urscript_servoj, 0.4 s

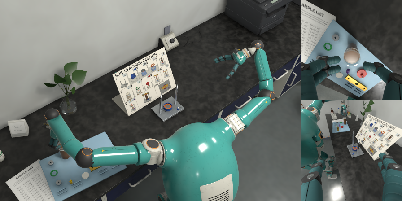R joints 46 85 25 83 137 -108 38, 417 -379 1145, 9 83 -55, 100 -8 4, 126, tips 0 -75 146, 12 74 147, -12 74 147. L joints 104 114 -82 78 -74 92 -57, 399 632 971, -1 1 -100, 70 -72 -2, 48, tips 0 33 130, 12 -32 130, -12 -32 131. Torso joints 398. Base. Camera -676 599 2467, 59 -28 -76, -40 -92 2
servoj([0.8064, 1.4795, 0.4401, 1.4547, 2.3869, -1.8808, 0.6682]) # right
rq_move(0) # right
set_thumb([0.000, -0.075, 0.146]) # right
set_index([0.012, 0.074, 0.147]) # right
set_middle([-0.012, 0.074, 0.147]) # right
servoj([1.8138, 1.9835, -1.4395, 1.3639, -1.2871, 1.6025, -0.9944]) # left
rq_move(158) # left
set_thumb([0.000, 0.033, 0.130]) # left
set_index([0.012, -0.032, 0.130]) # left
set_middle([-0.012, -0.032, 0.131]) # left
set_torso([0.398])
set_base([0.000, 0.000, 0.0000])

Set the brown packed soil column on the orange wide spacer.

servoj([1.7707, 1.9926, -1.4770, 1.3926, -1.2540, 1.5096, -0.9982]) # left
rq_move(140) # left
set_thumb([0.000, 0.037, 0.135]) # left
set_index([0.012, -0.037, 0.136]) # left
set_middle([-0.012, -0.037, 0.137]) # left
set_base([0.000, 0.000, 0.0002])
